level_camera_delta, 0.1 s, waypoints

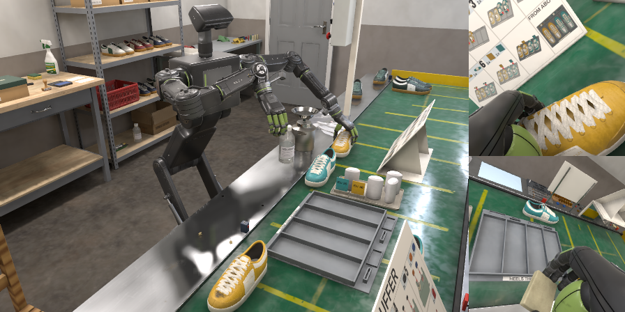R 153 527 1339, 5 100 4, 48 1 -88, 49, tips 15 15 124, 21 79 125, 4 80 125, -13 73 122, -27 76 109. L 560 790 1828, 0 100 0, -86 0 52, 74, tips 16 0 125, 20 -89 125, 4 -88 125, -13 -89 122, -27 -89 109. Base. Camera 837, -1 43 90, 100 1 0

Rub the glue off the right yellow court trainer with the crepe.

R497503499500500500485t501524495i500486498m499489497r500499500l500500500 L501493500500501499486t502451492i500525497m500513498r500506500l500501500 B500500499
